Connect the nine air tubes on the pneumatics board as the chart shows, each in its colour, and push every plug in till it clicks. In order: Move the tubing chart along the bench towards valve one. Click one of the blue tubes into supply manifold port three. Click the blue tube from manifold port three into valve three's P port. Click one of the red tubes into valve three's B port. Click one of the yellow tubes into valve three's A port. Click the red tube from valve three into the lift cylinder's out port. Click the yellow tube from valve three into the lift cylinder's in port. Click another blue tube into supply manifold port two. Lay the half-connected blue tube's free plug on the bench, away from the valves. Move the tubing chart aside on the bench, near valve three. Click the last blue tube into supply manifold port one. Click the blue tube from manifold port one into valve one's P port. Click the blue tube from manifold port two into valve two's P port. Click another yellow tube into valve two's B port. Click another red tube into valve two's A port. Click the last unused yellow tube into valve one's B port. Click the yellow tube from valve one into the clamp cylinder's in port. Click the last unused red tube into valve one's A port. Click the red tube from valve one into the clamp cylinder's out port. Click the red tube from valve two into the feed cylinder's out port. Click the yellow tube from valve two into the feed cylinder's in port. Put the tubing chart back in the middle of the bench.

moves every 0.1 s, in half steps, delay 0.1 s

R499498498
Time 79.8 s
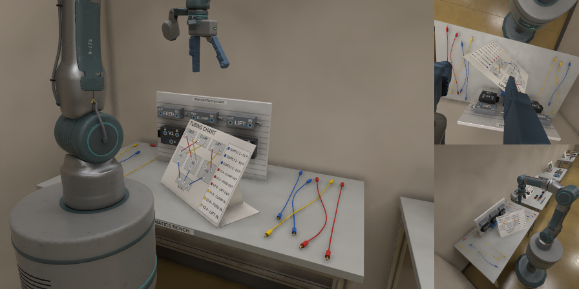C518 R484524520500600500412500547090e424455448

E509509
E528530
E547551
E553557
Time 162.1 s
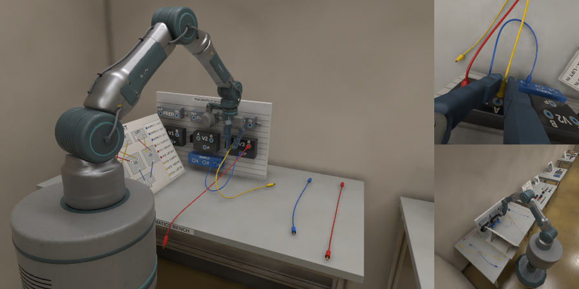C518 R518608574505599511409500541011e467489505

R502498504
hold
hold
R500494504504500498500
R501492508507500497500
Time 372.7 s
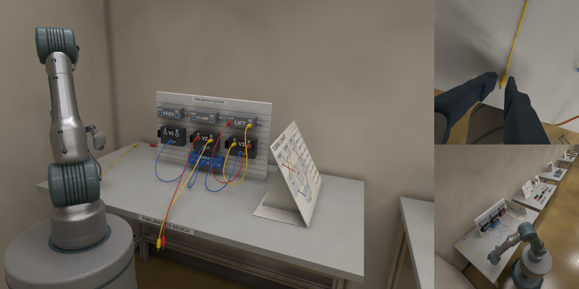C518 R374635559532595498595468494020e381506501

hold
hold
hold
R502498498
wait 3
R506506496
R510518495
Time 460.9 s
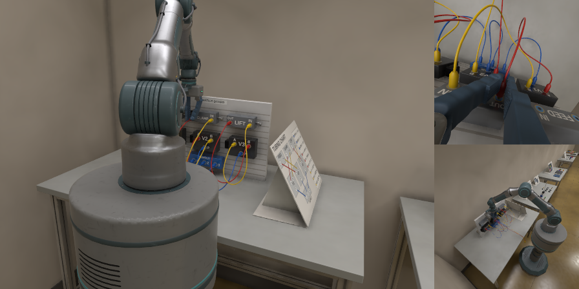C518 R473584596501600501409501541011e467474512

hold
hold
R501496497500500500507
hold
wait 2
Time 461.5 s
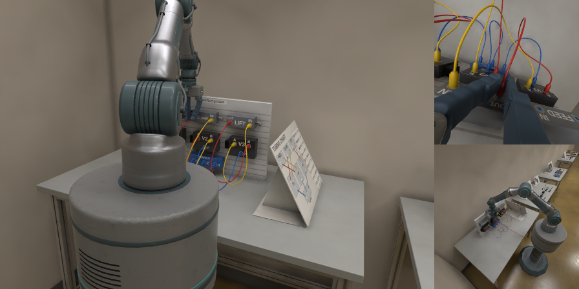C518 R473584596501600501409501541018e467474512

R501500497502500499500
R499506498508500499500
R497512499514500496500
R498510496515500495500
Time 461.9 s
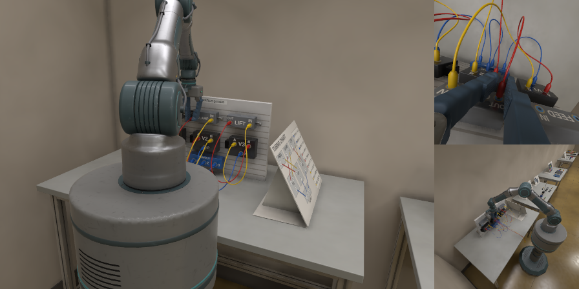C518 R473585596502600504409500541018e466472511

R500506496511500495500
hold
R501500497502500499500
R500500496502500499482
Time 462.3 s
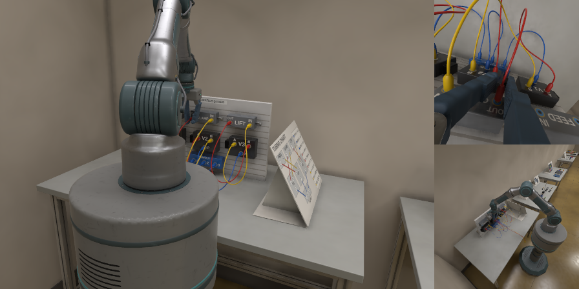C518 R473587596505599511409500541018e466471509

hold
hold
hold
hold
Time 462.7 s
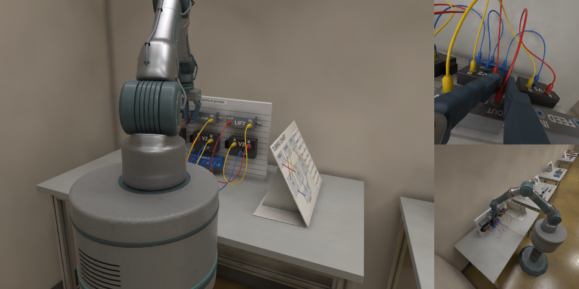C518 R473587596505599511409500541012e466471509

R502496499
hold
R502494499493500503500
R503492497484500507500
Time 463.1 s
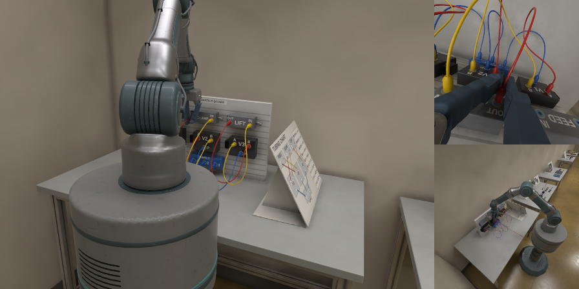C518 R473587596505599510409500541012e466472510

R504492500486500508500
R507494506
R508494512500500500500
R509494516
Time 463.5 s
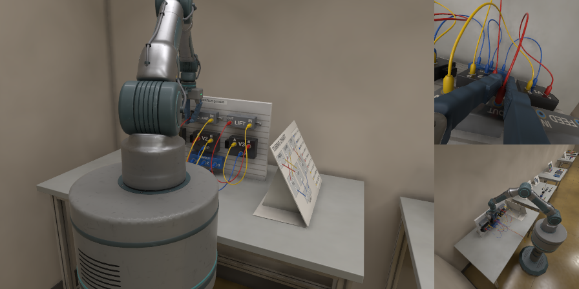C518 R473586595500600502409500541011e467475513

R510494517
R510492517
R508492518
R507492515
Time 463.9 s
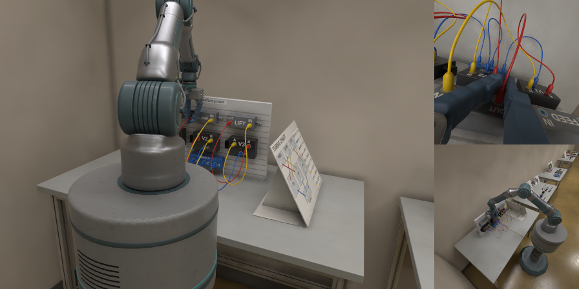C518 R474587597501600500409500541010e468477514

R509490514
R509488514
R507488510
R504488505
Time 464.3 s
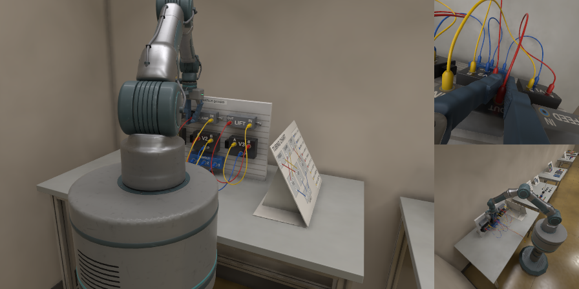C518 R474587597501600501409500542010e468477514

R503488501
hold
hold
R502488499
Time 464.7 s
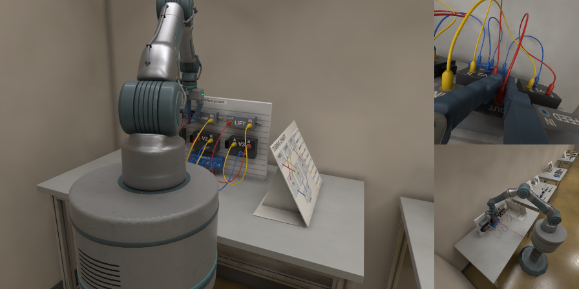C518 R474587597501600501409500541010e468476514

R501488497
R500486496
R500488496502500499511
hold
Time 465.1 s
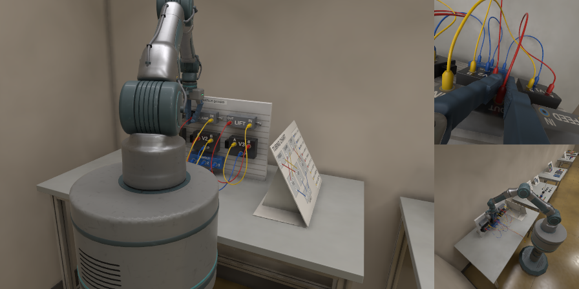C518 R474587597501600501409500541010e468476513

hold
R500490496
R500494496
R498476496
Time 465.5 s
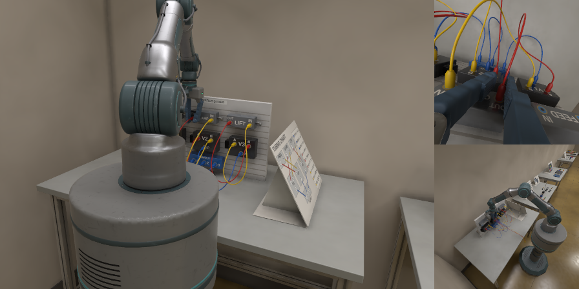C518 R474586597501600502409500541021e467475513

R497454493
R495436476498498501500
R494436452495494502500
R491462421490492507500
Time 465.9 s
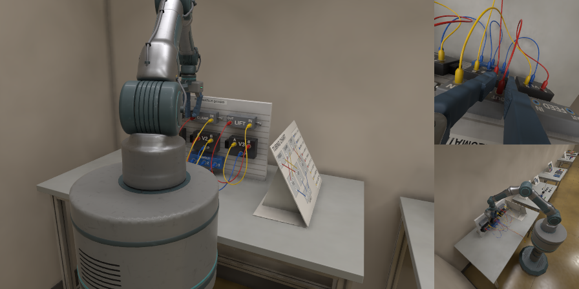C518 R473576594501600501408500540021e467468506

R491494393486490508500
R490518383484490509500
R491532383483490507500
R493544388483490506500
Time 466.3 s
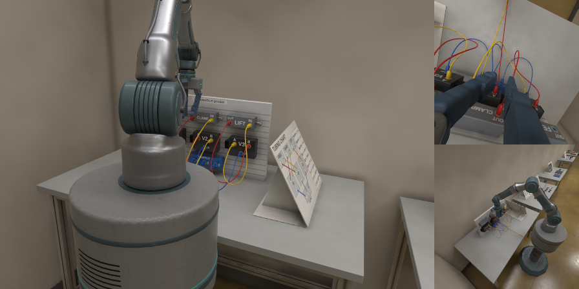C518 R470576572495600492406498533021e467459497

R491550389483490506500
R491556394483490506500
R492562396482490503500
R493570400482490503500
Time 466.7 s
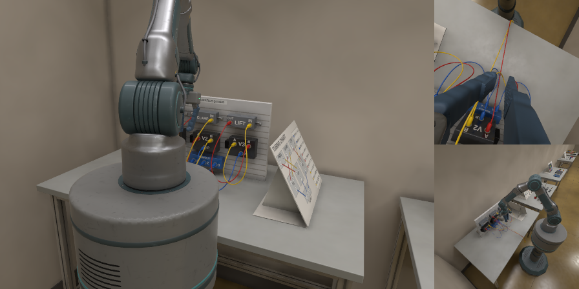C518 R468588548493598479403498526021e467458496

R492574407484492502500
R492578416486492501500
R492582422486492501500
R492578434490496500500
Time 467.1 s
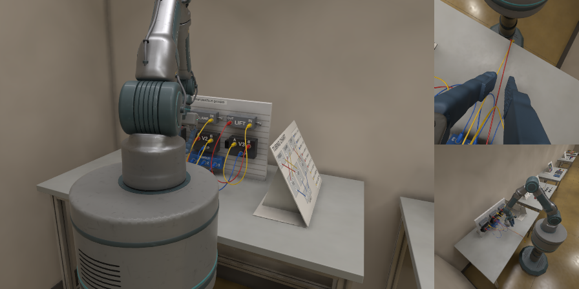C518 R466605529493594467402500520021e467464504

R494568448494498501500
R497552464
R498538478
R500520488
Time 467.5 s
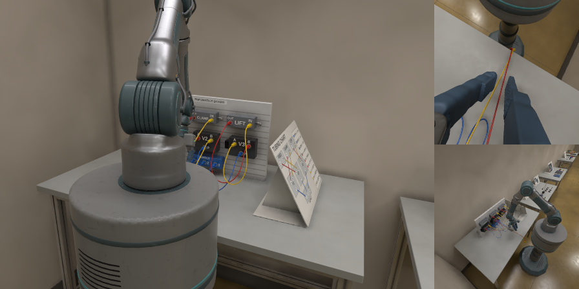C518 R465620520493593463402500518021e467472510

hold
hold
hold
R500498498
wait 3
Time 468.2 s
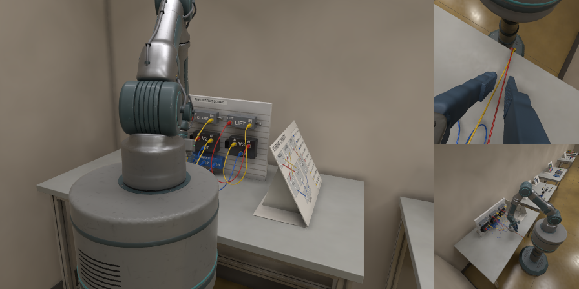C518 R465622519493593464402500518021e467473511

hold
R501502506506500499500
R501508514510500498495
R500518522516502497500
R501530524518502497494
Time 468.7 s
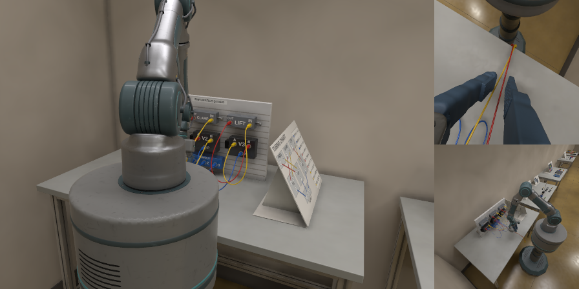C518 R465624522494595470402500519020e467473511

R500536512514502497500
R498536502
R499534494504500499500
R500528492
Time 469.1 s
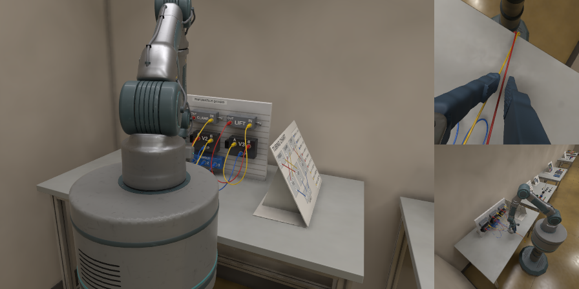C518 R464632524495597476402500520015e466478515

R500518492
R501510494
R501506494
R503504495502500500486
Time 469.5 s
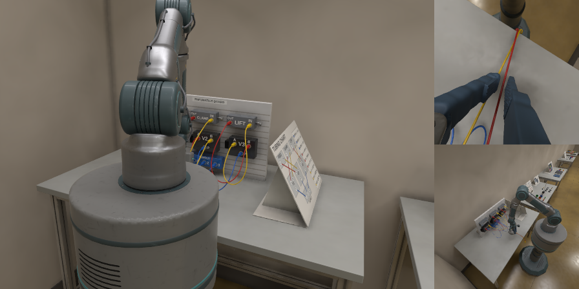C518 R464636523495597476402500519015e466481517

hold
R504498497
hold
hold
